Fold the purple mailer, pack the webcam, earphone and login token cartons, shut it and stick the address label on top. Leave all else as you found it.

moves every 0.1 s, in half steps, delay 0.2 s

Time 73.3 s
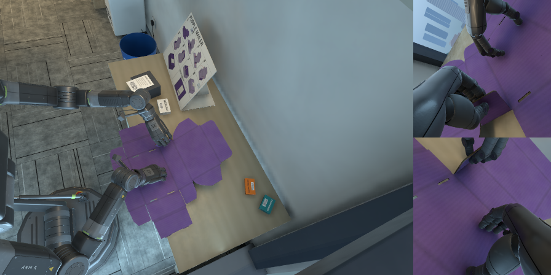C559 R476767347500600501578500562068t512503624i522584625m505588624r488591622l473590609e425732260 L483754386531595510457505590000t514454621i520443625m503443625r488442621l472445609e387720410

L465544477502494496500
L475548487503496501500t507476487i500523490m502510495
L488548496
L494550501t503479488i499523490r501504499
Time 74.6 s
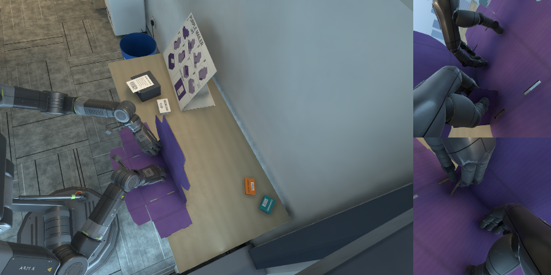C559 R476767346499600501578500562068t513505624i522586625m505590625r488591622l473590609e425731261 L474762379537592514454505588000t520448618i516438626m504443624r488449620l474445609e374729409

L498538504
L500536507
L500540507
L500542507500498507500
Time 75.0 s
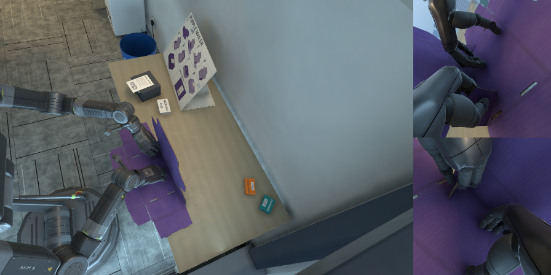C559 R476767346499600501578500562068t513504624i522586625m505590625r488591622l473590609e425731261 L473763379538591514453506588000t519448618i516438626m504443624r488449620l476446609e373730409

hold
hold
R500518493 L501542506
R500502496t502498500i499505500m499502501r500501500l499504499 L501544506
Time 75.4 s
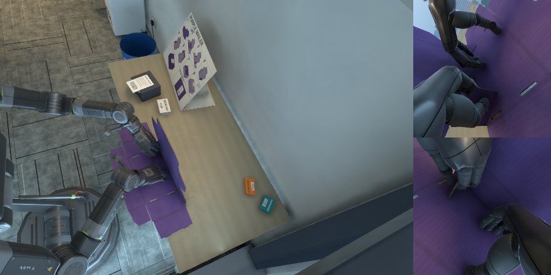C559 R476767346499600501578500562068t513504624i522586625m505590625r488591622l473590609e425731261 L473763379538591513453507588000t519448618i516438626m504443624r488449620l476446609e373730409

R502488496t501497500i499505500m499502501r500502500
R498476497498502501500t500503500i500496500m499497500r500497500l500498500 L500544507
R468468489506504491500t500510500i500489500m499491500r500491500l500491501
R434472477513506480500t500511500m500488500r500489500l500492501e453526442
